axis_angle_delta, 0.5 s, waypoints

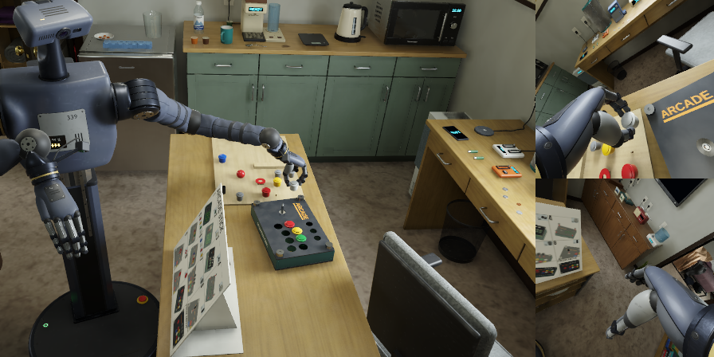R 499 -34 353, 0 0 -100, 97 26 0, 96, tips 15 -12 123, 21 106 124, 4 106 125, -13 107 122, -28 104 102. L 145 746 103, 0 1 -100, -3 -100 -1, 28, tips 16 -26 124, 24 -69 125, 6 -68 125, -10 -40 59, -21 -40 54. Base. Camera 1470 -32 1130, -74 38 -55, 41 91 7

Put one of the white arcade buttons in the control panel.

right position: 0.0 0.0 0.0; rotation: -0.05 0.15 -0.99 0.7; thumb: 0.0 0.0 0.0
left position: 11.3 -4.0 0.7; rotation: -0.03 -0.01 -1.00 13.6; gripper: 1.3; thumb: 0.0 -1.6 -0.4; index: -0.1 0.8 -0.2; middle: 0.0 0.8 -0.3; ring: 0.0 -0.1 -0.3; little: 0.0 -0.1 -0.2
base: 0.0 0.0 0.0
